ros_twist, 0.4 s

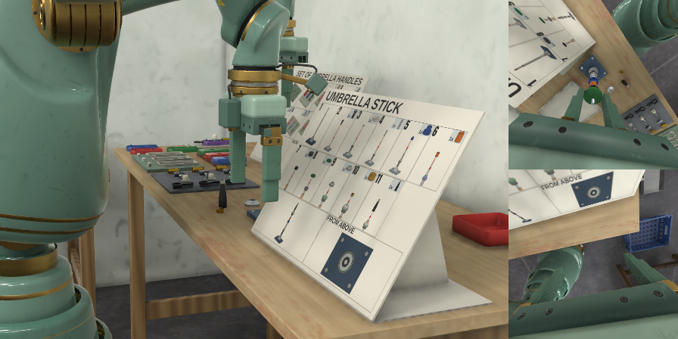R 291 -407 161, 0 0 -100, 0 -100 0, 110. L 473 -55 235, 0 -1 -100, -57 82 -1, 32. Base. Camera -26 -1220 353, 36 91 -19, 93 -36 1

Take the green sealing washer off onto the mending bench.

right_twist: {linear: {x: 0.000, y: 0.000, z: 0.000}, angular: {x: 0.00, y: 0.00, z: 0.00}}
right_gripper: {position: 0.110}
left_twist: {linear: {x: -0.031, y: 0.017, z: 0.100}, angular: {x: 0.00, y: 0.01, z: 0.00}}
left_gripper: {position: 0.023}
cmd_vel: {linear: {x: 0.000, y: 0.000}, angular: {z: 0.000}}
